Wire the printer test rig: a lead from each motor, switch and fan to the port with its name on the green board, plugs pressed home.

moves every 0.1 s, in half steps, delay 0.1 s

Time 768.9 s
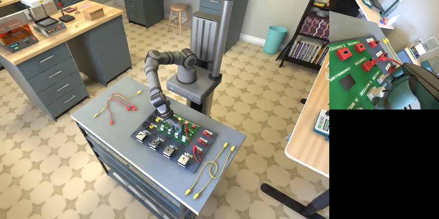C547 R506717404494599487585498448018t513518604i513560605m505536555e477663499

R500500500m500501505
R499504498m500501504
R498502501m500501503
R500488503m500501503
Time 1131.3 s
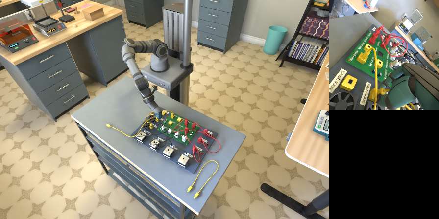C547 R480718434500600501560500420010t512523604i513555605m506536557e438657527

Rt500496500i499504500m500501507
Rm499501507
Ri500499500m499501506
R497502500t500501500
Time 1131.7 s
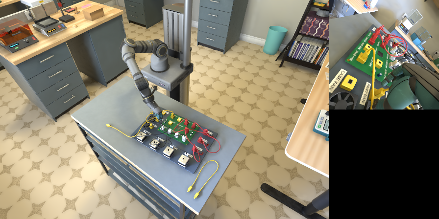C547 R480718435500600501560500420021t513516604i512562605m505537563e437657527

R496494501
R496478501
R497452500
R497426500
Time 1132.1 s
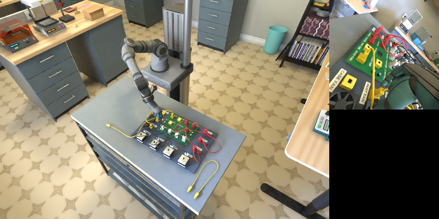C547 R480716435500600501560500420020t513517604i513562605m505537565e438656527

R487410500501504502500m501500499
R466408502503510503500
R436422503505520506500m500500498
R406446504508528509500m500500498
